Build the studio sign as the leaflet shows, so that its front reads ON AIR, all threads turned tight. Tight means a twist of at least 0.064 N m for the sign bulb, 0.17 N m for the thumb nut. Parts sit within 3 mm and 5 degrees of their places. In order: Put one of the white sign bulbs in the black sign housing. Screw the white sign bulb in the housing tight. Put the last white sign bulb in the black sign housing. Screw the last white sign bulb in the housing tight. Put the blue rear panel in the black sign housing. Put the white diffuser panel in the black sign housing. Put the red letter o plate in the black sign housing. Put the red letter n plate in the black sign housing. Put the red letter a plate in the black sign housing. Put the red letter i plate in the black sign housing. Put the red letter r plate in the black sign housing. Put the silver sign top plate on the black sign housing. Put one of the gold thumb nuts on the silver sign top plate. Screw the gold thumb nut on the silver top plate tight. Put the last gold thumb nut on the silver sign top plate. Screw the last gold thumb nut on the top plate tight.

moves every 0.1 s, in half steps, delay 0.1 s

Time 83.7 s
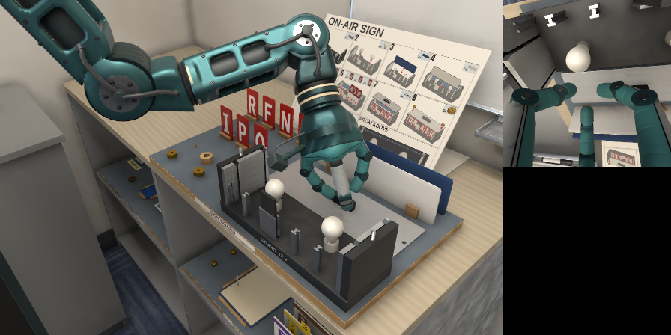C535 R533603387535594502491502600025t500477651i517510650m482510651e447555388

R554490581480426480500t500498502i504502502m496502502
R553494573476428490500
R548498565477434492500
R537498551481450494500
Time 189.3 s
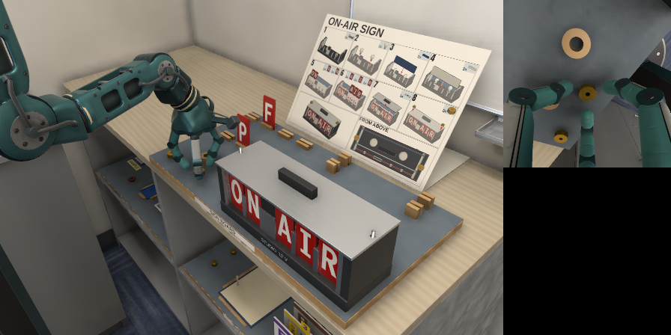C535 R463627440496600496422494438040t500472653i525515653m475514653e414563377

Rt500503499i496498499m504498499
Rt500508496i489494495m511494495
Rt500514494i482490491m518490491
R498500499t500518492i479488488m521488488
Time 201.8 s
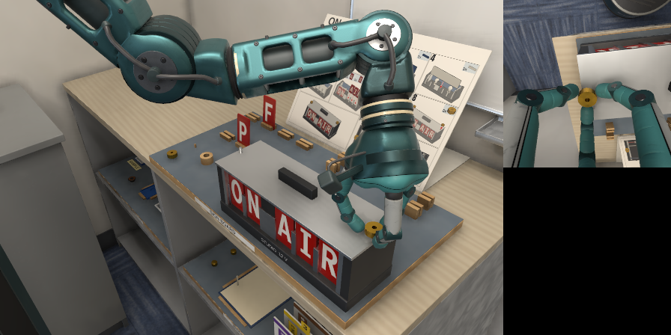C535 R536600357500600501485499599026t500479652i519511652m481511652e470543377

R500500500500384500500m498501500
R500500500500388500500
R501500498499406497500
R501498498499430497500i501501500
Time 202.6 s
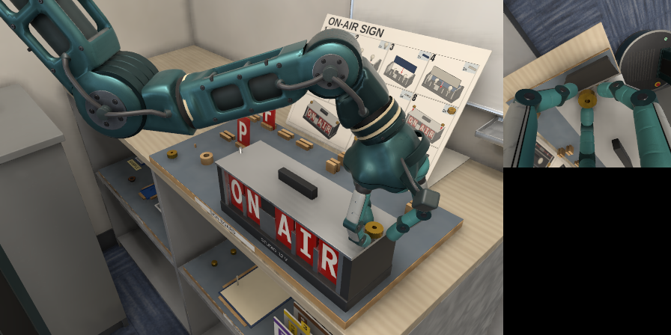C535 R536600356500600500405500533031t500477652i521512652m479512652e455553373

Rt500501500i498499500m502499500
R500500500500502500500t500504500i496498500m503498500
hold
R500500500500504500500i496498500m504498500
R500500500500510500500i498499499m502499499
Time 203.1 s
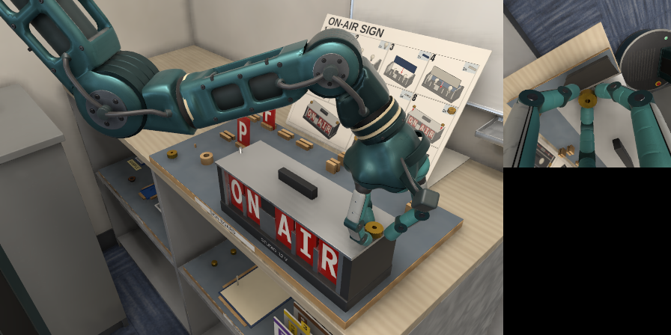C535 R536600356500600500406500534023t500481652i517510652m482510652e455553373

R499500502500530500500t500504498i493496497m507496497
R499500502500556500500t500508496i489494494m511494494
R500500500500584500500t500504498i494497497m506496497
R500500500500604500500t500504499i493496497m507496497
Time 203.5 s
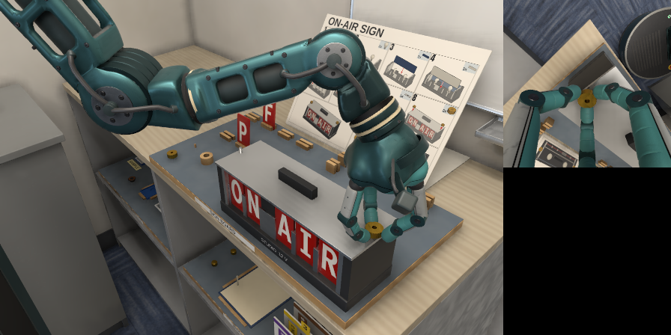C535 R536600356500600500427500568019t500482651i515509651m484509651e458551375

R502498501500614500500t500505498i492495496m509495496
R502498501500616500500t500507497i491495495m511494495
R502500501500616500500t500508496i489494494m512493494
R504500502500616500500t500509496i487493493m514492493
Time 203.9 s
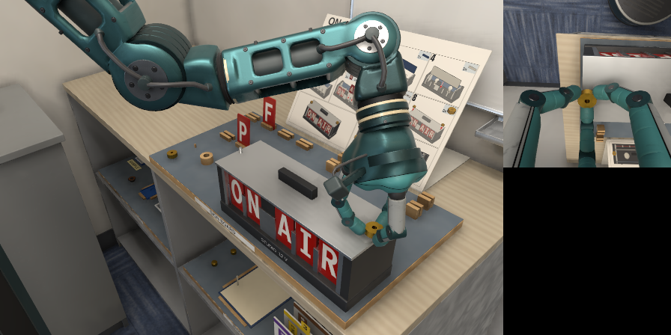C535 R536600356501600500503500600019t500483651i515509651m484509651e470543377

R504498500500616500500t500509496i486492493
R503498499502612501500
R503498499502594501500
R503498497502570501500
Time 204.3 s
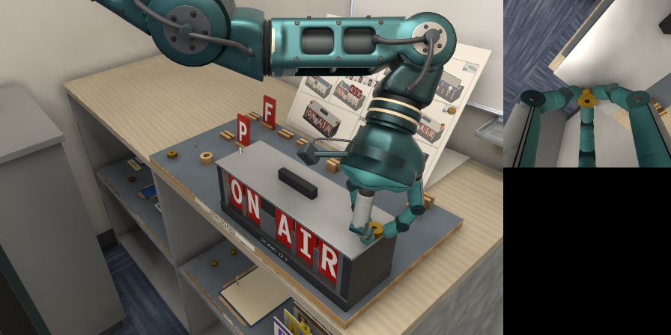C535 R536600357500600500573500568018t500483651i515509651m484509651e485527374

R503498497502538501500
R503498499500514500500
hold
hold
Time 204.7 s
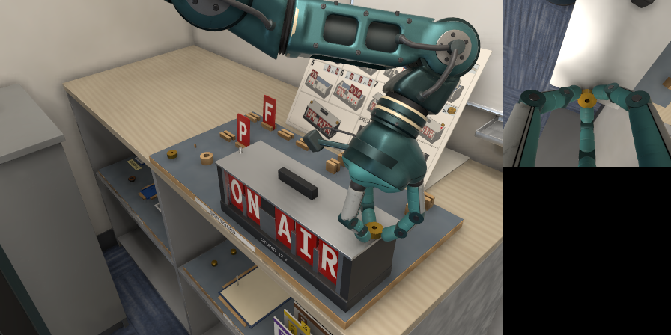C535 R536600357500600499584501554018t500483651i515509651m484509651e489521373

R503498497503498499500t500507497i490494494m511494494
R503498497503492499500t500502499i496498498m504498498
R503500497501470498500t500499500i501500500m499500500
R503500499501444498500t500499500m499501500
R502500501503416499500t500499500i501500500m498501500
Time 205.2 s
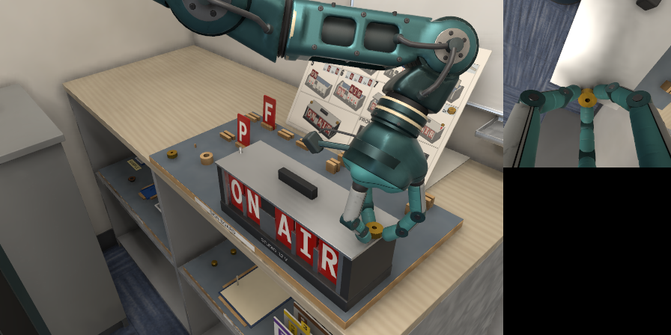C535 R536600356500600499575500566022t500481651i517510652m484509651e484528374

R500502500502394501500t500498499m498501500
R498502499500384500500m498501500
R497500501498384499500t500499500
R497500501498384499500i499500499
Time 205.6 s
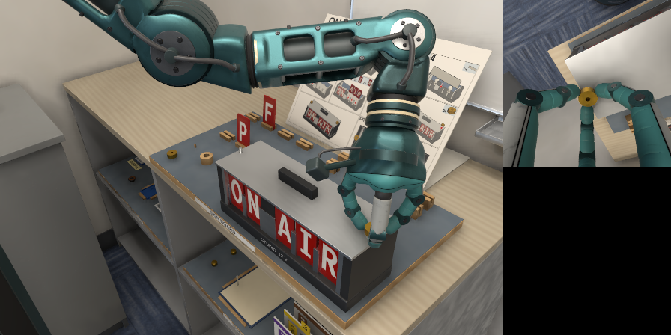C535 R536600356500600501507500600025t500479651i518511652m482510651e470543377

R498500499500384500500t500501500
R499500497500384500500
R500500500501388498500
R500500500501406498500t500499501i502501501m499501501
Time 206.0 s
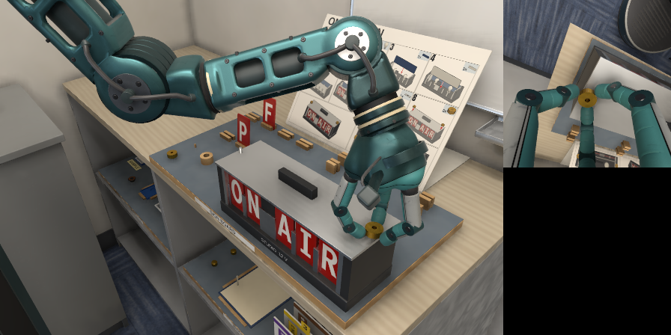C535 R536600356499600500436500577025t500480651i518510651m481511652e460550376

R501500498498430499500t500498501
R499500497498460499500
Rt500498501i501501500
R500500500m499500500
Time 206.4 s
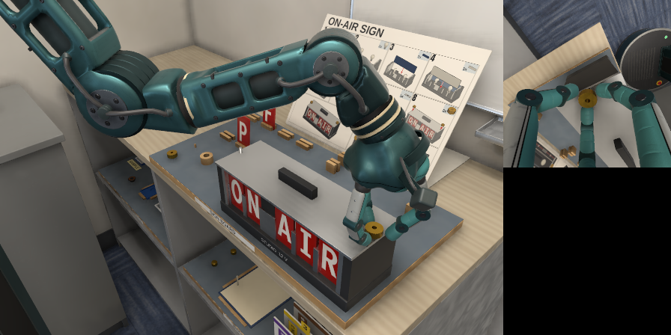C535 R536600356500600499405501533028t500478652i519511652m480511652e455553373

Ri501501500
Rt500502500i498499500m502499500
Rt500505500i496498500m504498500
R500500500502502501500
R500500500502506501500t500501500i499499500
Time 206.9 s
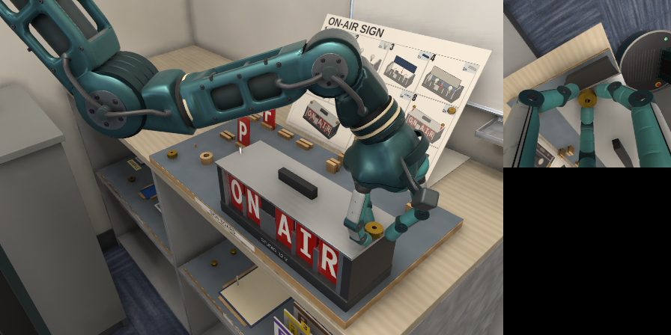C535 R536600356500600500406500533023t500481652i517510652m482510653e455553373

R500500500500512500500t500504498i494497497m507496497
R500500500500530500500t500507496i491495495m510494494
R500500500500554500500t500506497i492495496m509495495
R500500500499582502500
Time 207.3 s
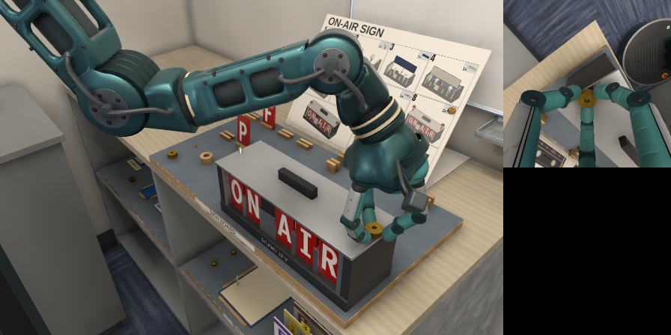C535 R536600356500600500416500554020t500483651i516509651m484509652e457552374

R500500500499604502500t500506498i491495496m510494495
R502500501500614500500t500507497i490494495m511493494
R502500501500616500500t500508496i489493494m513492493
R502498501500616500500t500509495i487492493m514492492
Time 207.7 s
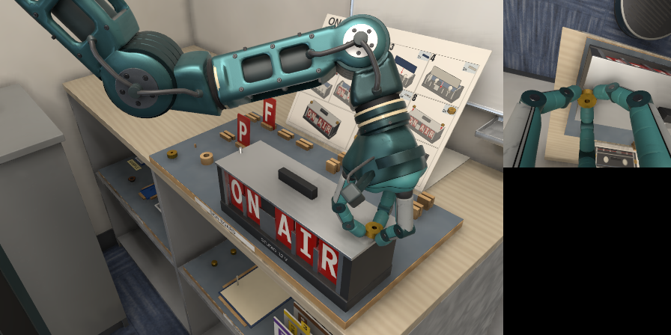C535 R536600356500600501471499596019t500483651i516509651m484509652e464548377

R502498501500616500500t500510496i486492493m515491492
R504500500499616502500
R503498499499612502500t500510496
R501498498500594500500t500510495
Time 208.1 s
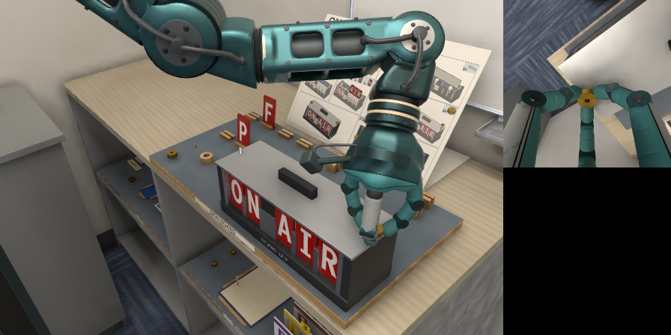C535 R536600357500600500562500579019t500483651i515509651m485509651e482530375

R503498499500570500500m514492493
R501498498502538501500
R501498498503514499500t500509495i487493493m513493493
hold
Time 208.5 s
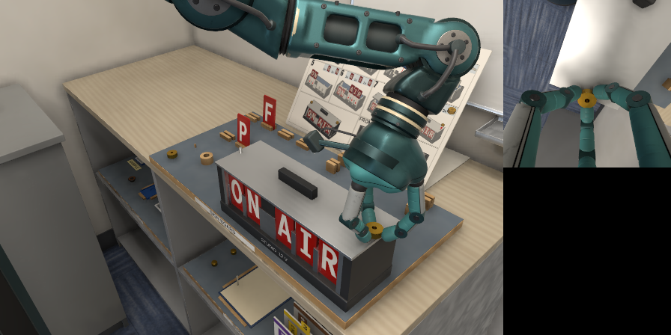C535 R536600357500600499584501554019t500483651i516509651m484509652e489521373

Rt500509496
Rt500507497i490494495m510494495
R501498498503498499500t500502499i497498498m503498498
R501500498501492498500t500499500i501500500m499500500
R503500499500470500500t500499500i501501500m499501500
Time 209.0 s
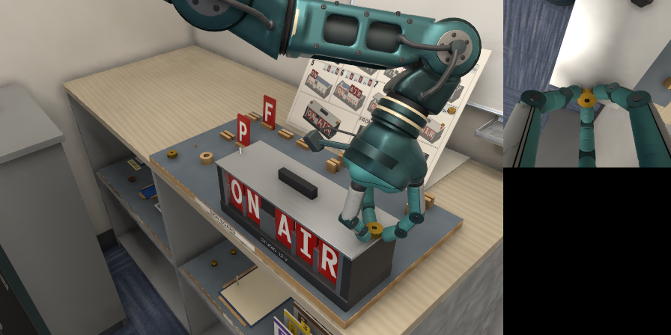C535 R536600356500600500584500555020t500482651i516509652m484509652e488522373

R503500499502444501500t500498500i501501500m498501500
R502502501503416499500t500498500m498501500
R499502502501394498500
R497500501500386500500
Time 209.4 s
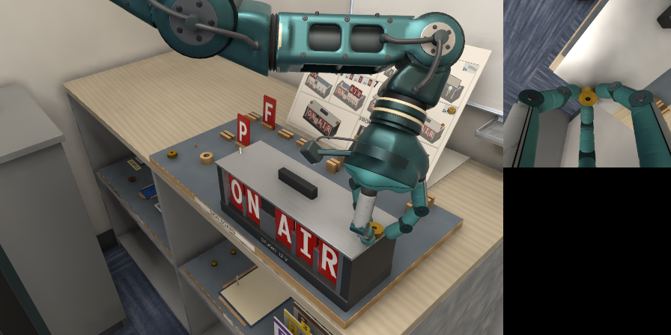C535 R537600356500600501557500582025t500480651i518511652m482510652e482531375

R497500501500384500500
R498500499500384500500
R498500499500384500500i501500500m499501500
R500500500501384498500t500499500
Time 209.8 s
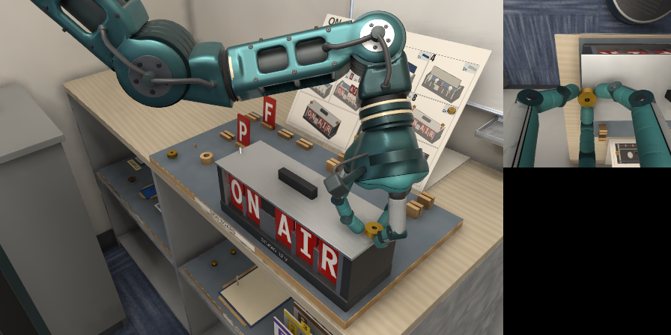C535 R536600356499600501464499593026t500479651i518511652m482511652e463548377

R500500500501386498500t500498500i502501500m498501500
R499500497499406497500t500498501
R499500497499430497500t500498501
R500500500500462500500
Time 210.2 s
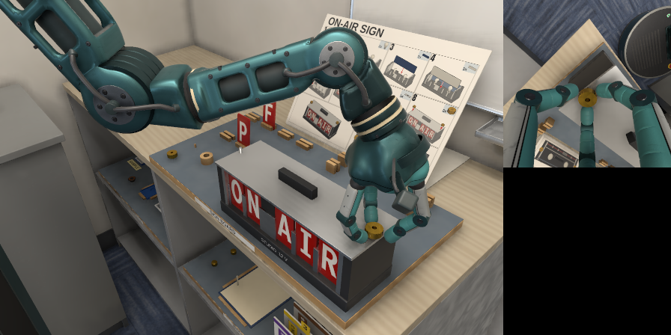C535 R536600356500600500410500543029t500477652i520511652m480512652e455553374

R501500498500486500500
hold
hold
R500500500500502500500t500502500i499499500m502499500
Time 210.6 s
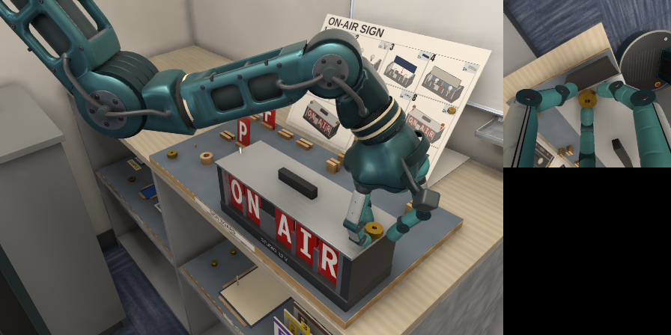C535 R536600356500600500405500532030t500477652i520512652m480512652e455553373

R499500502500504500500t500505500i497498500m503498500
R499500502500506500500
R500500500500510500500i497498500m504498500
R500500500500530500500i499499500m502499500
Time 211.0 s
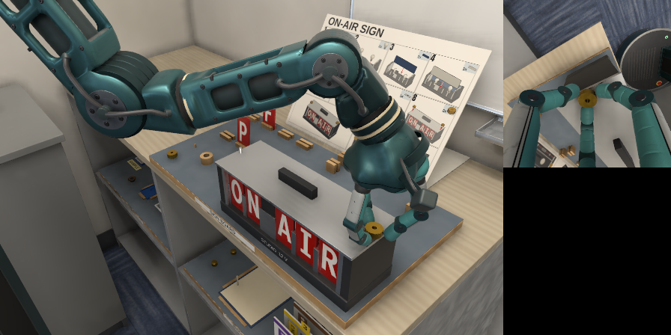C535 R536600356500600500407500536024t500481652i518510652m482510652e455553373

R500500500499554502500t500505498i494497497m506496497
R500500500501582503500t500506497i493496496m508495496
R500500500500604500500i495497497m506497497
R500500500500614500500t500506497i494497497m506496497
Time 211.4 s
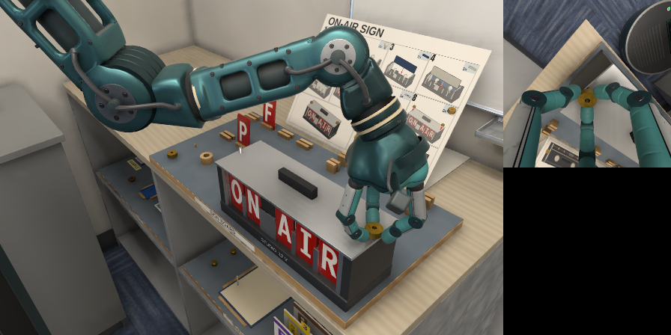C535 R536600356499600501434499575020t500482652i516509651m484509652e461550376

R499500502500616500500t500507497i492495497m508495496
R499498502500616500500t500509496i490494495m510494495
R502498501499616502500t500510495i489493494m512493493
R502500501499616502500t500511495i487492493m513492493
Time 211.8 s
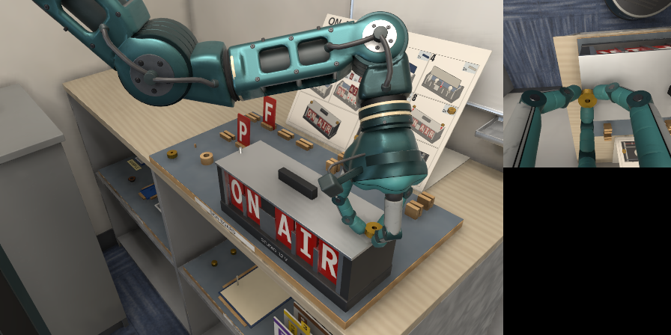C535 R536600356500600501514499599019t500483652i515509651m484509651e475539377

R502498501500612500500i487492493
R502498501500592500500
R502498501500570500500t500511495
R502498501500540500500
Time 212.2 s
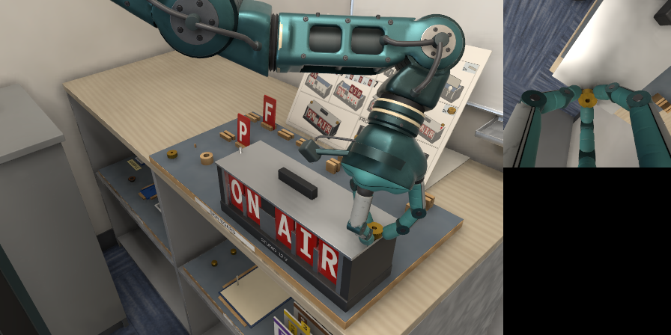C535 R536600356500600500577500563019t500483651i515509651m485509651e488523373

hold
Rt500509496i490493494m510494495
Rt500511495i488492493m511493494
Rt500509496i490494495m509494495
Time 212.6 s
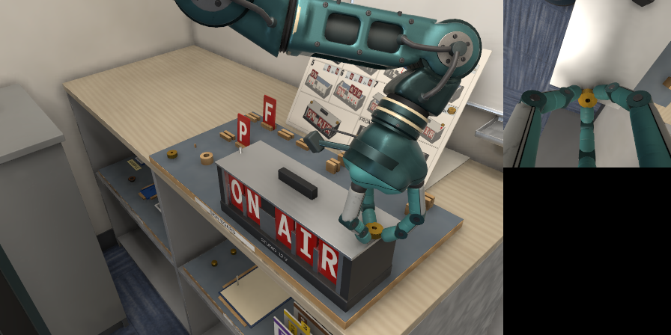C535 R536600356500600500584500554019t500483652i516509651m485509651e490520372

R502498501500498500500t500503499i497498499m503498499
R502498501500492500500t500499500i501500500m499500500
R502498501500470500500t500499500m499501500
R500500500500446500500t500498500i501501500m498501500
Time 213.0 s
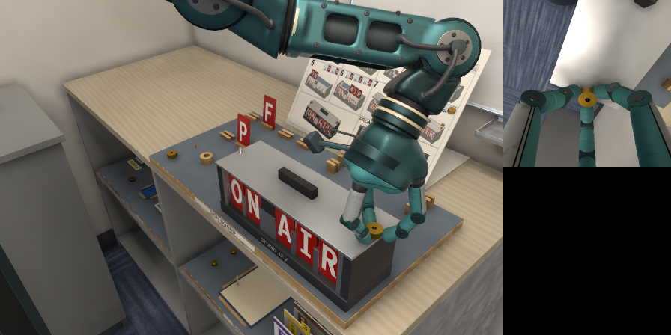C535 R536600356500600500578500562022t500481652i517510652m484509651e487523373

R500502500501418498500i501501500
R500502500501394498500
R497502501500384500500t500499499i501500499
R497500501498384499500t500500499
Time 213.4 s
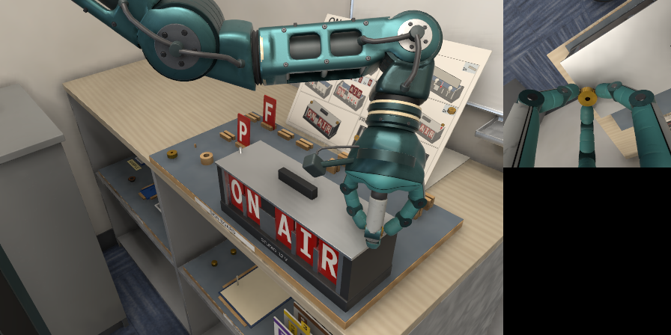C535 R537600357500600501517499598025t500479652i518511652m482510652e474540377

R498500499498384499500t500499500
R498500499500384500500t500498501i501501501m498501501
R498500499500384500500m498501500
R498500499500386500500
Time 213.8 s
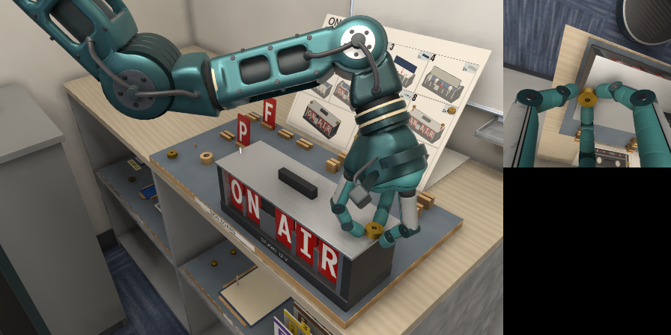C535 R536600357499600501436499577028t500478652i519511652m481511652e460550376

R499498497499406497500t500499500i501500501m499501500
R502498496499430497500
R501500498500462500500
hold
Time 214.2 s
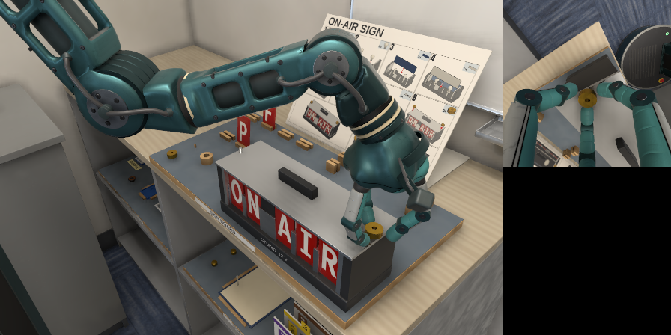C535 R536600356500600500406500534030t500477652i520512653m480511652e455552373

R500500500500498500500
hold
hold
R498500499500502500500t500502500i497498500m501499501
R500502500500504500500t500504500i495497500m503498501
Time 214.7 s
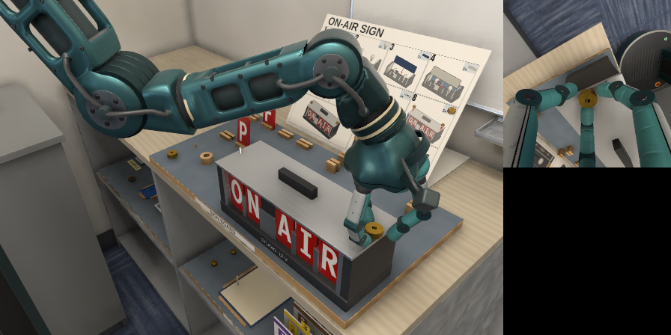C535 R536600356500600500406500533030t500477652i520512653m480511652e455553373

R499502502500506500500t500504500m504498500
R499500502500510500500t500501500i498499499m502499499
R500500500500530500500t500505498i493496496m507496496
R500500500500554500500t500509496i488493494m512493494
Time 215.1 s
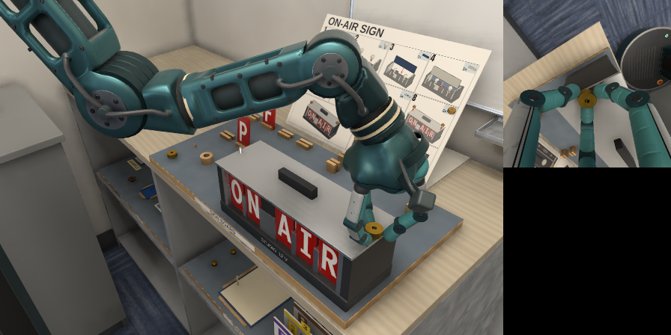C535 R536600356500600500408500540023t500480652i516509652m483510652e456552374

R500498500502582501500t500510496i486492493m514492493
R502498501502604501500t500510495i486492492m515491492
R504498502499614502500
R504498502497616501500t500508496i487493493
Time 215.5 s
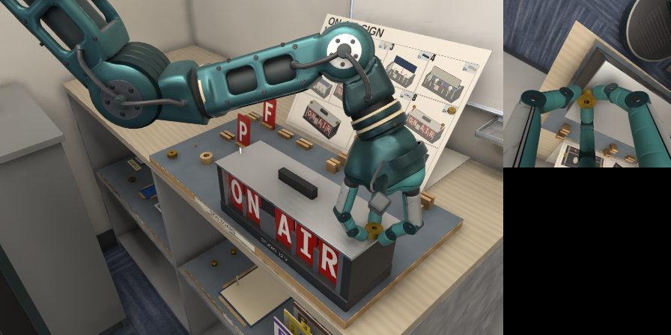C535 R536600356500600501451499587018t500483651i514508651m484509652e464548377

R504498502498616499500
R504498502500616500500m514492493
R504498500500616500500
R504498500500612500500
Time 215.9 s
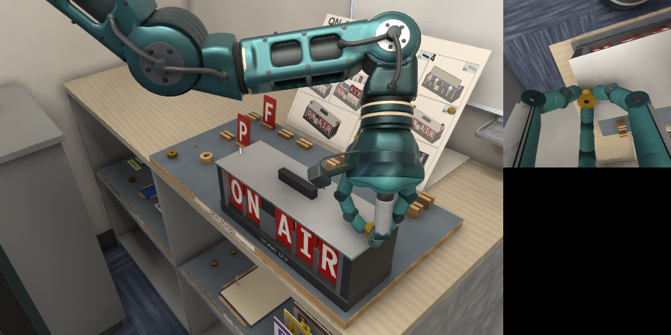C535 R536600357500600500535500594018t500483651i515508651m484509652e478535376

R503498497500594500500
R503498497502570501500
R503496497502540501500
hold
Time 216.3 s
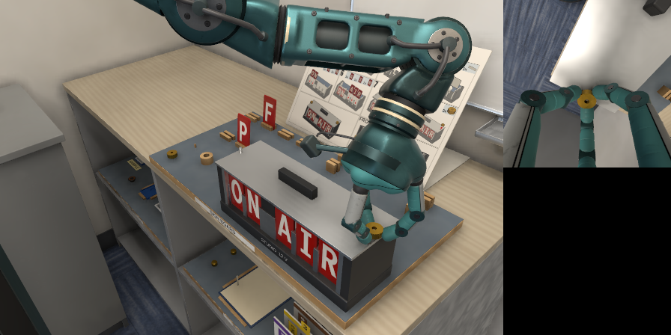C535 R536600357500600500582500557018t500483651i515508652m484509652e489520373

hold
hold
R502498496501498498500t500506497i490495495m510494495
R503498497501492498500t500502499i497498498m504498498
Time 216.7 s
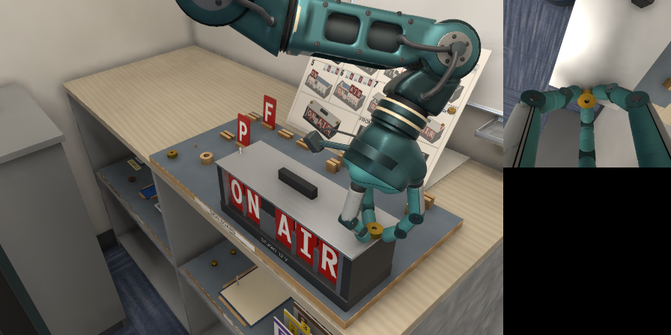C535 R536600357499600500584501554019t500483651i515508652m484509652e489520373

R503498497501472498500t500499500i501500500m499500500
R503498497503446499500t500499500m499501500
R502500501502416501500t500499500i500500499m498501500
R499502502500394500500t500498500i500500499m497502500
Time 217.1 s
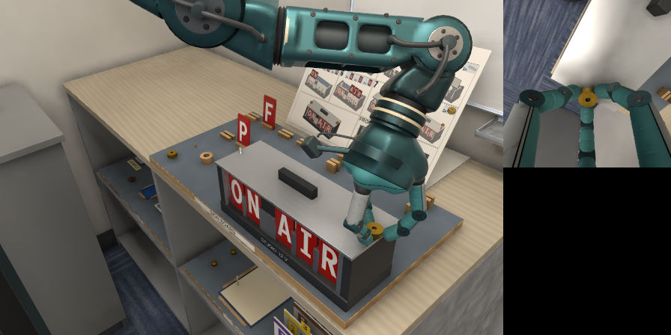C535 R537600356500600500565500576023t500481651i518510653m484510652e482531375

R497502501500384500500i500500499
R497500501500382500500
R498500499501384498500
R498500499501384498500
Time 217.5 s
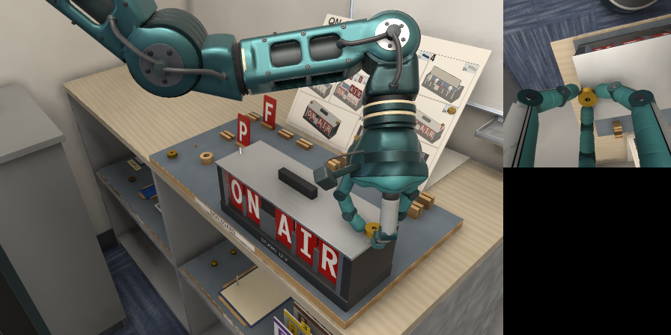C535 R536600357499600500496500600026t500479652i518510652m481511652e470543377

R498500499500384500500i502501500
R498500499498388499500
R501500498499406497500t500499500
R501500498501430498500t500498501i501501501m499501501
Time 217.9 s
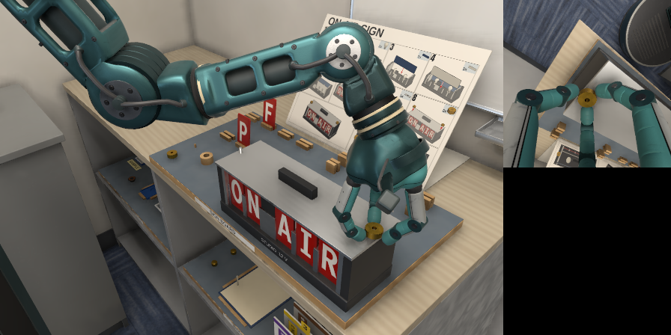C535 R536600356500600500416500555027t500479651i519511652m481511652e456552374

R499500497500462500500
R498500499500486500500
R500500500t500499500
hold
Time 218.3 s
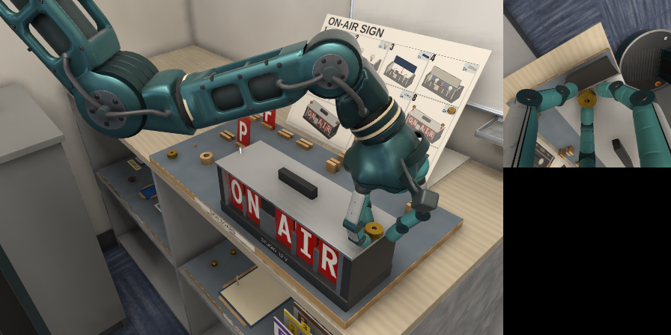C535 R536600356500600500405500533030t500477652i520512652m480512653e455553373

Rt500503500i498499500m503498500
R500500500500502500500t500505500i496497500m505497500
R500500500500504500500
R500500500500504500500t500502500i497498499m503498499
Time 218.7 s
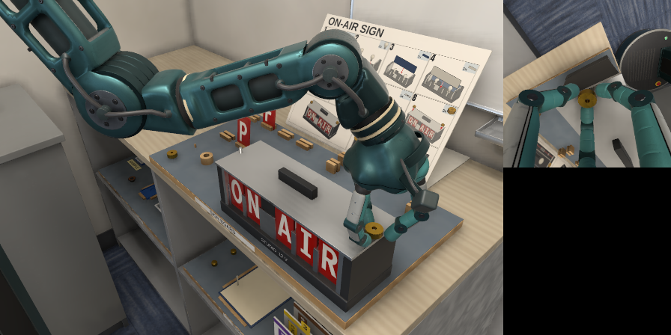C535 R536600356500600500406500534023t500481652i517510653m483510653e455553373

R500500500500510500500t500504498i493496497m508496496
R500500500500530500500m507496496
R500500500499554502500t500502499i496497498m506497497
R500500500499582502500t500503498i494497497m507496496
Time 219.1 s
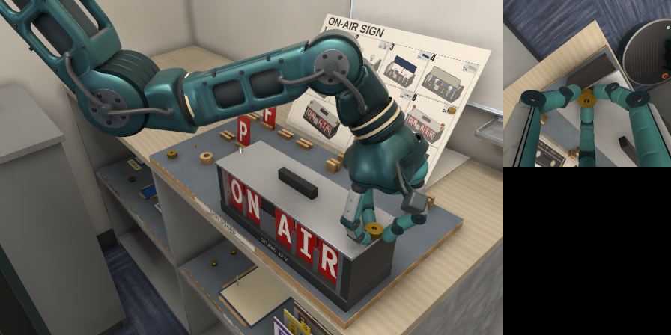C535 R536600356500600500413500549020t500482652i516509652m484509652e456552374

R500500500500604500500t500504498i493496496m508495496
R502500501500614500500t500505498m509495496
R503498499500616500500t500508497i490494495m512493494
R503498499498616499500t500510495i488493493m514492492
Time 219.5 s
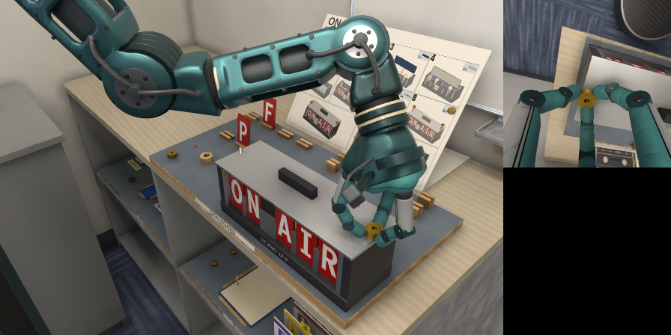C535 R536600357500600501481499598019t500482651i515509651m484509652e467545377

R503500499497616501500i486492493m515491492
R503498499500616500500i487492493m514492493
R501498498500612500500m514492493
R502498496502594501500
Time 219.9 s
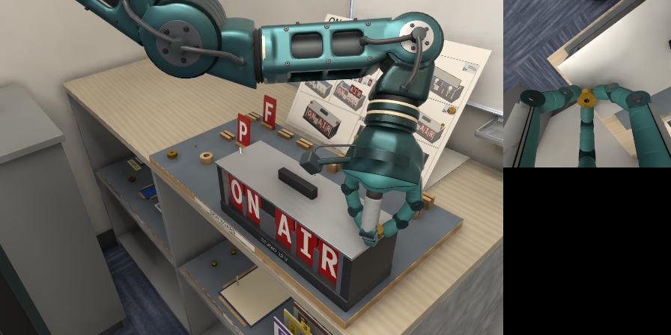C535 R536600357500600500561500579019t500482651i515509651m485509652e482531375

R501498498502570501500m514492492
R501498498502540501500
hold
hold
